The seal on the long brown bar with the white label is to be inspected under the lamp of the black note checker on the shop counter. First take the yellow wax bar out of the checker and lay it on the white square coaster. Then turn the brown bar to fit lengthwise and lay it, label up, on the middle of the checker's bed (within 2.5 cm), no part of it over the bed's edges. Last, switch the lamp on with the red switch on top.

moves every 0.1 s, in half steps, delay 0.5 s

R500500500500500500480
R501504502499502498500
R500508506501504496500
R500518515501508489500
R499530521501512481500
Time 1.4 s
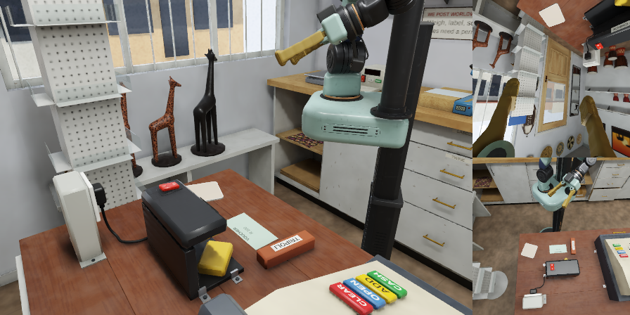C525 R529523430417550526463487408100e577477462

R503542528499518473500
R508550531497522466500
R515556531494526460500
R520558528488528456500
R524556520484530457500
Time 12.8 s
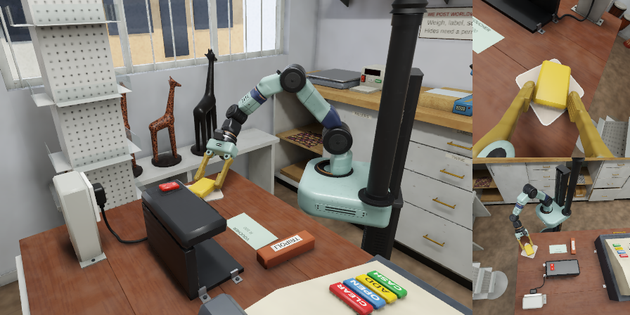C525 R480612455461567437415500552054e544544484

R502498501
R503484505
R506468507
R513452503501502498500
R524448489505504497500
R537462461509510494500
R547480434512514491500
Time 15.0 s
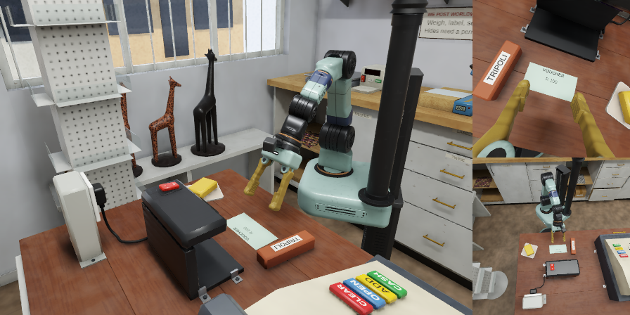C525 R517600409455583466438499579070e571533468

R518504483498504501500
R509502494
hold
R500500500
hold
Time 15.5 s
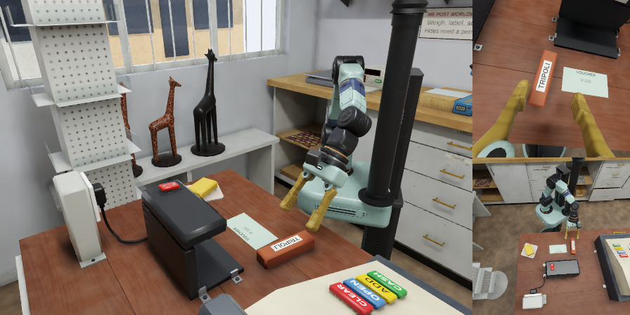C525 R534600393447579470449499586070e574535458

R500502500500500500490
R498510499
R495522497
R491538496
R488548495
R491544496
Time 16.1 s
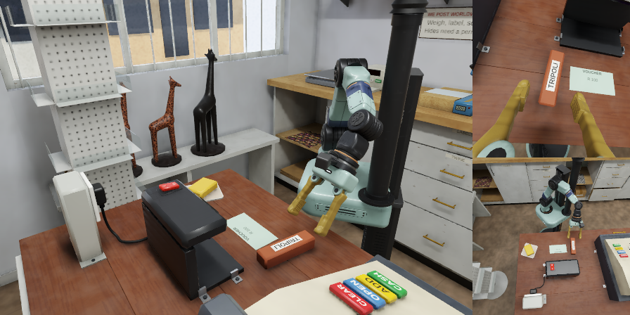C525 R537601390446579470451500587070e574536455

R493532498
R495518497
R498510499
hold
hold
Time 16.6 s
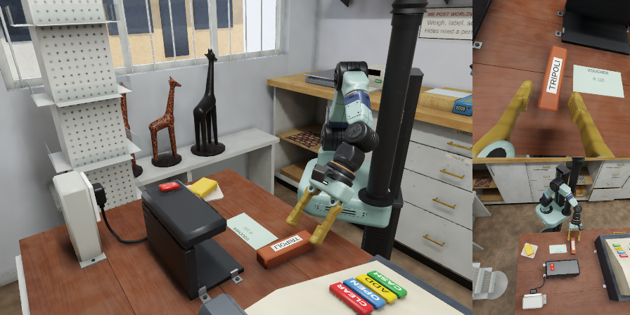C525 R535608389446579470451500587060e573538452

hold
R501500502500500500462
hold
hold
hold
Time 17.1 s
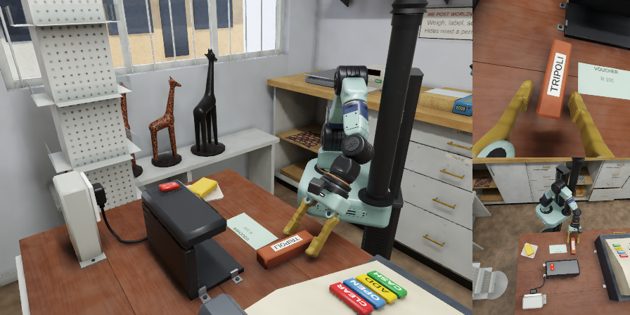C525 R534613389446579470451500587060e572540449

hold
hold
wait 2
R500492500
R500482500
R494470502500496500500
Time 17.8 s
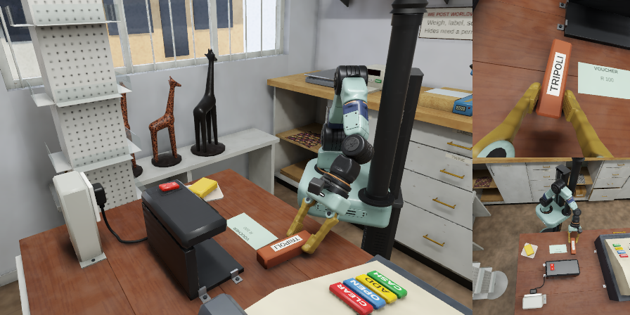C525 R534613389446579470451500587035e572540449

R485464504498490501500
R470470506500480500500
R458486507500472500500
R451496509501466502500
R449498511501466502500
R451496511499468502500
R453496510499470504500
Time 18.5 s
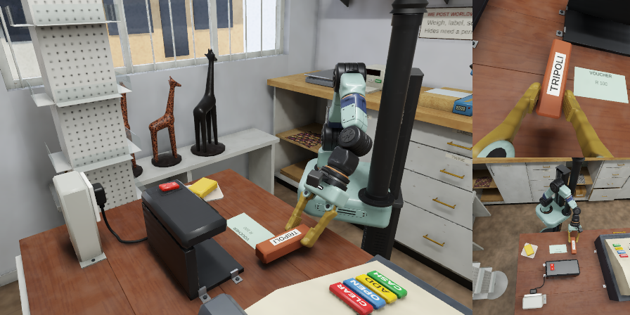C525 R533608389448579468448500585035e572538452

R455496510501470504500
R455496510501470502500
R453498510501470502500
R451500511501466502500
R449498510499464502500
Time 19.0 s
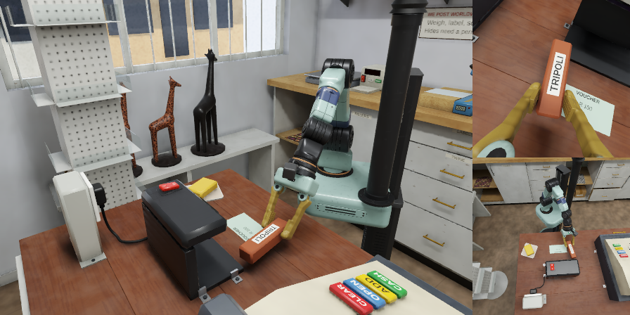C525 R520607391460579454426501567035e566536457

R447496510499462502500
R447498510499462502500
R447498512499464502500
R449498511499466502500
R453500510499468502500
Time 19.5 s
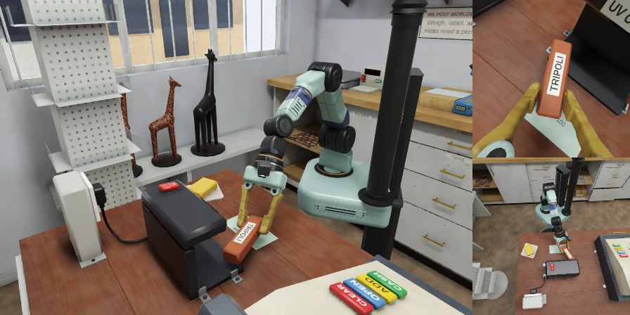C525 R508607393474580445410500544035e557539458

R463508508501474502500
R477514506501484502500
R488516503
R496512501498498501500
R498506501498500501500
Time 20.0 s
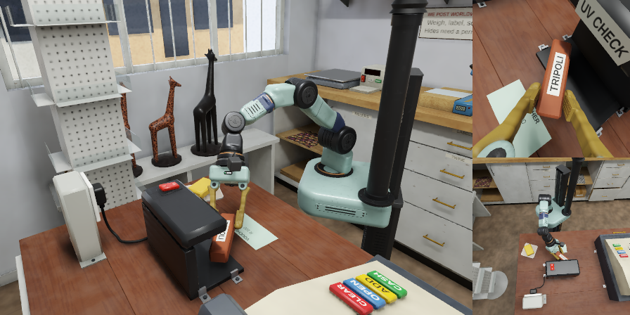C525 R494607396494579439401500511035e542550457

R500502500
hold
hold
R500500500500500500540
R500500500500500500540
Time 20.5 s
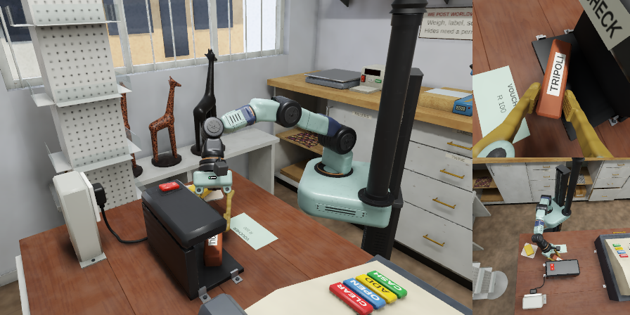C525 R489611397502579439400500497035e533560456

R500500500500500500540
R500500500500500500540
R501500502500500500540
hold
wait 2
R500498500
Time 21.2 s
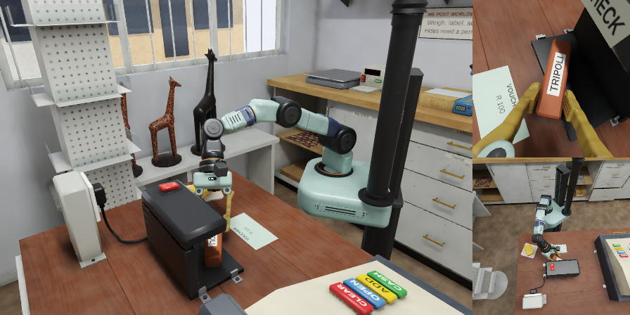C525 R488611397501579438400500498035e533560456

R500490506502504499500
R499480513504512499500
R501466520506522500500
R506458523506528500500
R516466514504534499500
R524480504504536499500
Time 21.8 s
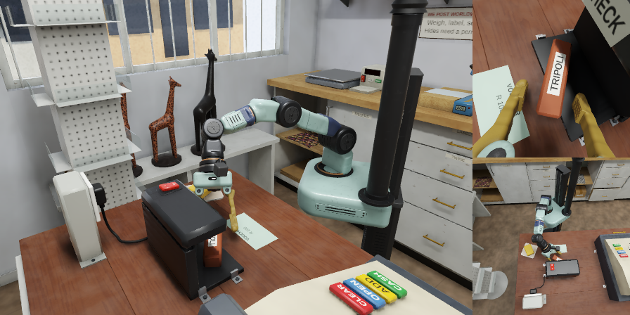C525 R488611397501579438400500498075e534560456

R531492494502536499500
R536498488502536499500
R540500487500536500500
R541500489500536500500
R539502490499536498500
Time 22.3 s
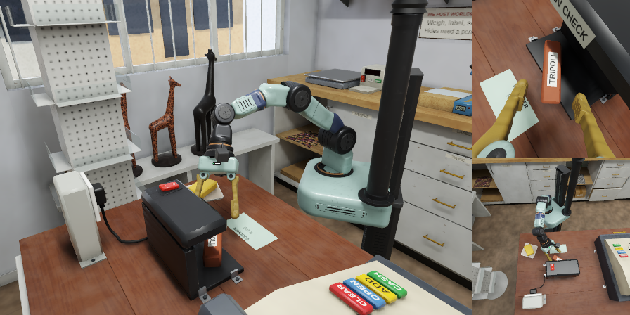C525 R490603402489581443402500518075e541549458

R536504488499536498500
R530512488499536498500
R524520488499534498500
R511532487499534498500
R501538487500532500500
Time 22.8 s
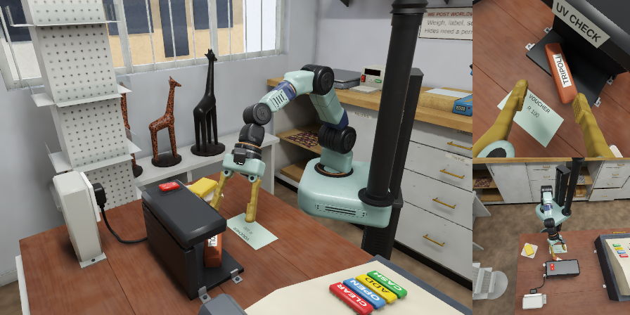C525 R499602399471582451413499550075e555540459

R485530491498522501500
R474518497498512501500
R465508501
R461502500
R461498500
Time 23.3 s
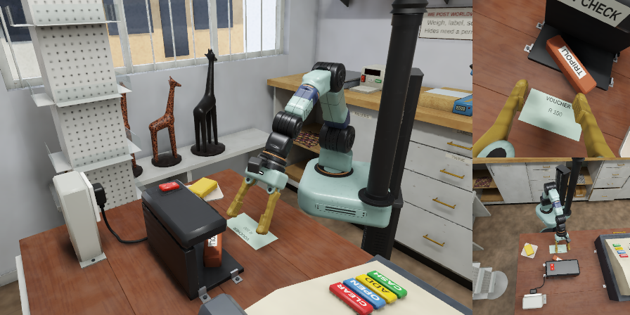C525 R506606396457582462433500574075e560539456

R460500498
R462500498
R465500495
R467500492500500500500
R470500489
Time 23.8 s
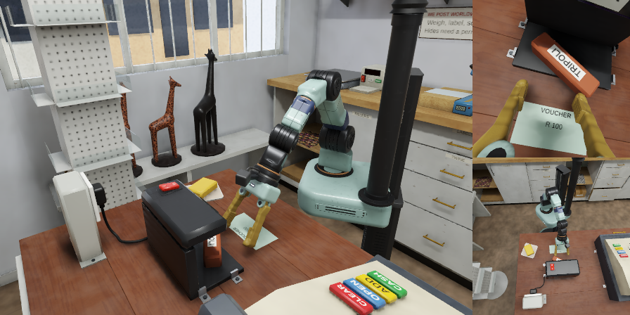C525 R499611395453582467442500581075e556543451

R471500491
R473500491
R481500493
R488500495
hold
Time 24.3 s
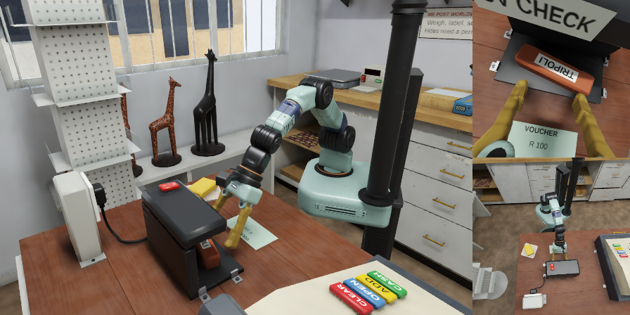C525 R490611393453582467442500581075e551547449

R498500501
hold
hold
R510492508500500500460
R519480516500500500460
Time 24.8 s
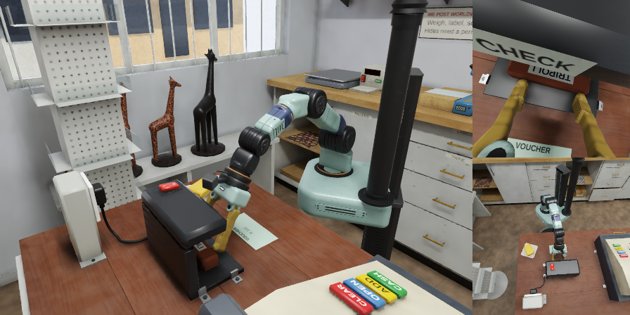C525 R484611391453582467442500581075e547552446

R527462524499500502460
R531444529495500505460
R518424528492500510460
R498408525488498516464
R482402519487498520500
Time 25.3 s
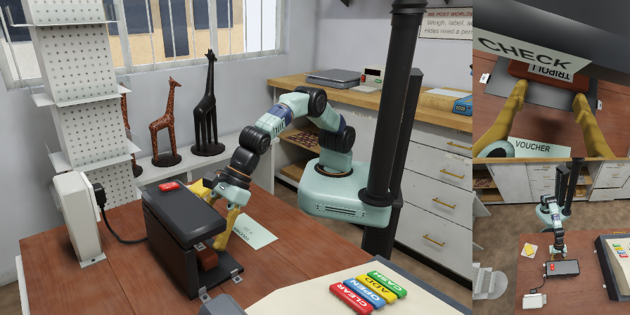C525 R485610392453582467442500581075e547551447

R473406514485500523500
R462420504485500521500
R451434494485498521500
R436456484487500520500
R425474474488500518500
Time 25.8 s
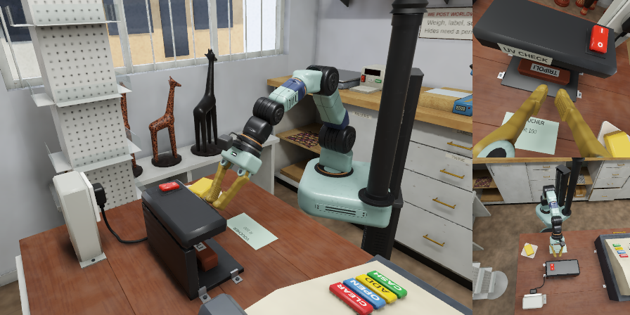C525 R489591399446574460441500581001e556540456

R424488471488500516500
R430496471490500515500
R451504480492500510500
R474512488496500507500
R491514496
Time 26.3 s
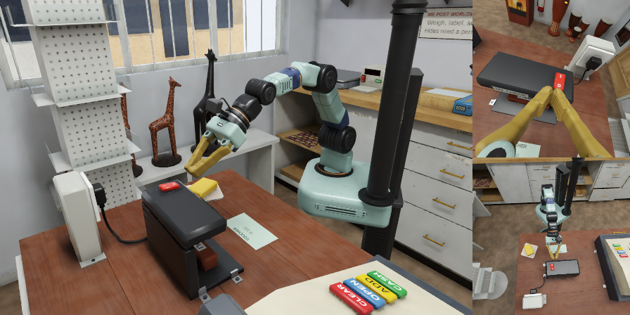C525 R476574398435558452441500580000e555539459

R498514499
R500510500
R500508500
R500510500
R501512502
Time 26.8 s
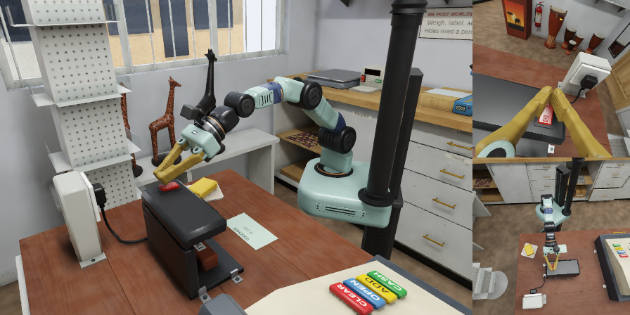C525 R463575392430549448440500580000e545548453

R502510501
R502512501
hold
hold
R503498503501500496540
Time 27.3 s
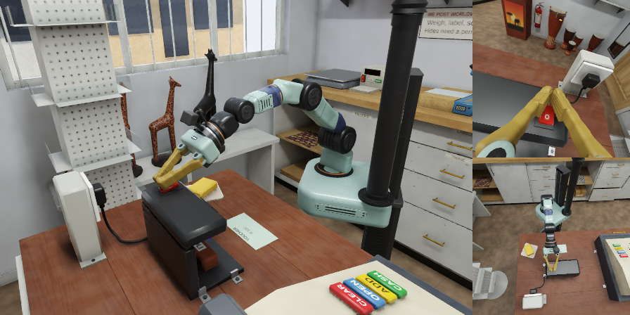C525 R463577392429548448440500580000e545548453

R508484506503500495540
R521470515503500495540
R536468526504500493540
R552480540509500487540
R567496550514500484540
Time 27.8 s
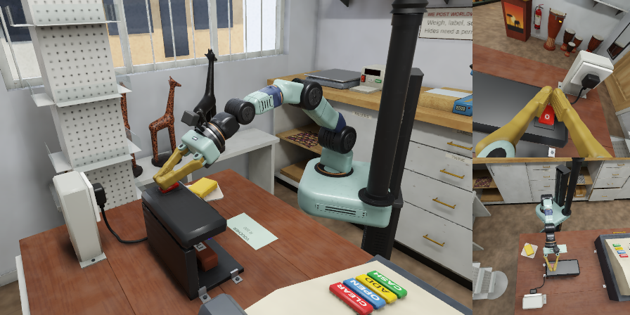C525 R463577392429547448440500580000e545548453

R572504553514500482540
R570506552514500482540
R559506544512500484540
R547506535509500487540
R531504523506500490520
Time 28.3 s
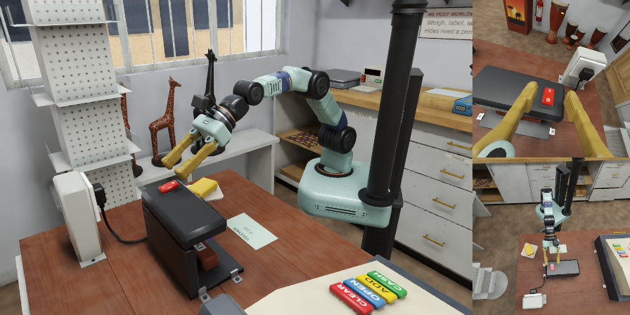C525 R471571398433555450440500580043e550543457

R518504514504500493500
R508502506
hold
hold
hold
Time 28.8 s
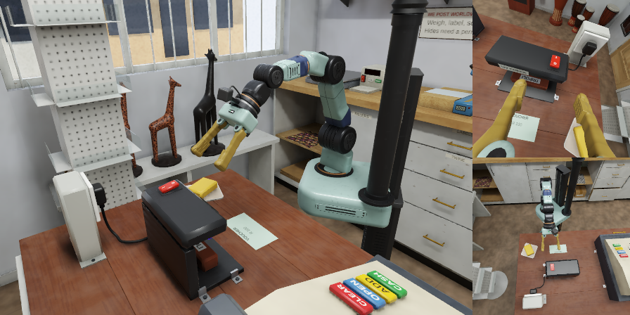C525 R487572410441567456440500580080e562535466

hold
hold
hold
hold
hold
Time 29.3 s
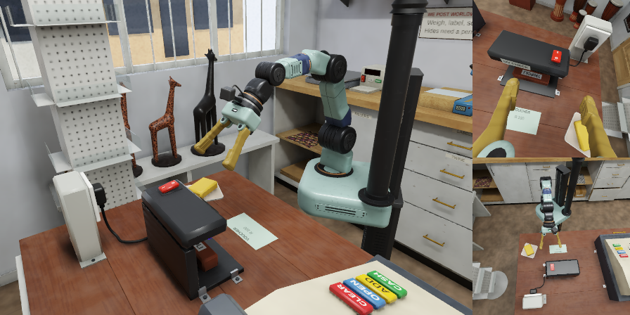C525 R488573411442569457440500580100e563535466

hold
hold
hold
hold
hold
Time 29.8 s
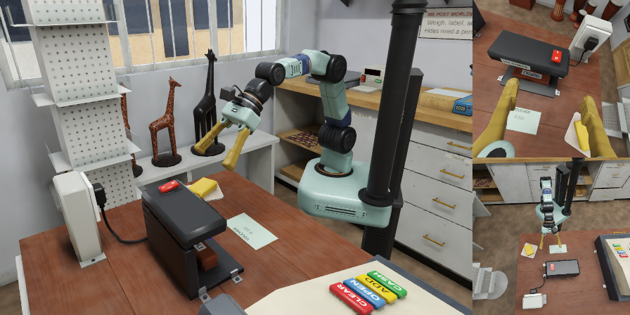C525 R488573411442570457440500580100e563535466

done
